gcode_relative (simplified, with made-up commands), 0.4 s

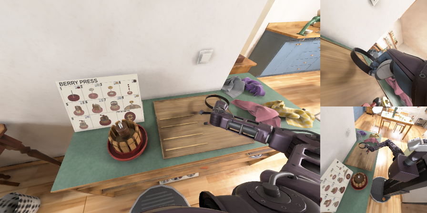R 501 -446 881, 37 -36 -86, 62 -59 51, 0, tips 11 34 104, 19 44 106, 5 46 105, -8 36 46, -19 35 43. Base. Camera 129 -18 1384, 67 -13 -74, -19 -98 0

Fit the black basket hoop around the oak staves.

G91 G1 X3.0 Y28.2 Z23.5 A0.2 B-0.4 C6.8 S0.0
M100 (thumb) 1.1 0.2 -0.1
M100 (middle) -0.6 -0.8 -1.1
